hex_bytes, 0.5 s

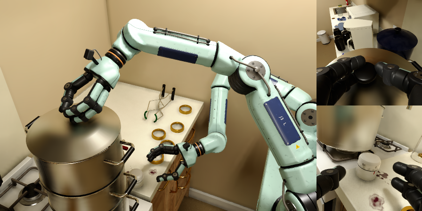R -14 886 797, -92 21 -32, -36 -19 91, 82, tips 0 -53 177, 15 51 178, -15 52 178. L -243 450 610, -62 48 -62, -71 0 70, 18, tips 0 21 175, 15 -16 176, -15 -24 178. Camera 951, 0 58 81, 100 1 0

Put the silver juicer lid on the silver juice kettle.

8008018008008008007538008008008008008008008008007F07F5810800800800D7380091885F80078481B8006C6860
